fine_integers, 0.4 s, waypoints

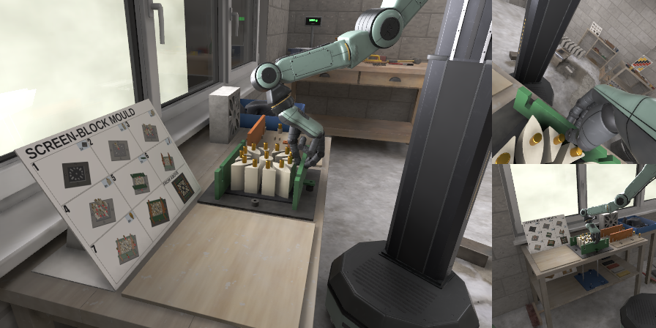R 521 -157 101, 1 -1 -100, -60 80 -1, 6, tips 19 43 149, 31 69 149, 7 68 150, -14 51 67. Base. Camera 1216 416 466, -59 -71 -40, -77 63 2
52131,-15738,10079,-9851,29720,-185,638,1925,4276,14854,3057,6856,14936,737,6792,14972,-1360,5133,6744,0,0,0

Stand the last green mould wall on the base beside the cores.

52229,-15884,9685,-9795,29651,-85,0,2045,6387,14129,2883,5922,14597,679,5524,14362,-1355,5048,6792,-12,1,3
